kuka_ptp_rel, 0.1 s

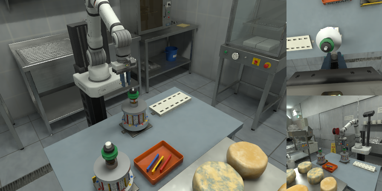R joints 11 14 103 0 63 -8, 532 -90 286, -1 0 -100, -5 -100 0, 19. Torso joints 540. Base. Camera 1273 -574 777, -66 52 -54, 64 77 -4

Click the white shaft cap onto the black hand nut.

PTP_REL {A1 -0.98, A2 0.46, A3 -0.67, A4 0.01, A5 0.21, A6 0.98}
GRIP(0.0)
